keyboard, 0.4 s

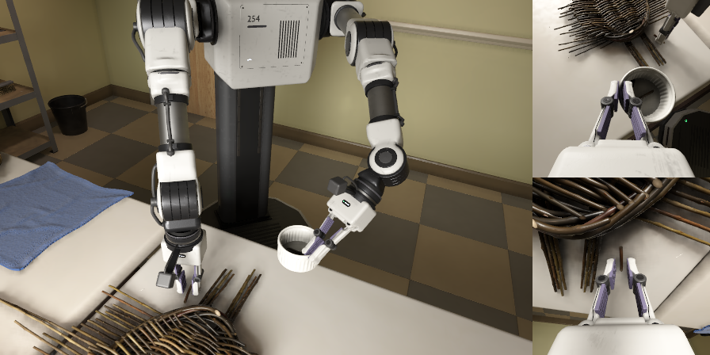R -129 609 507, 0 100 0, -99 0 12, 18. L 114 511 511, -62 67 -41, -55 0 83, 7. Camera 628, 3 56 83, 100 -4 0

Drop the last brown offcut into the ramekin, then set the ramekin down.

R> f4 L> x7
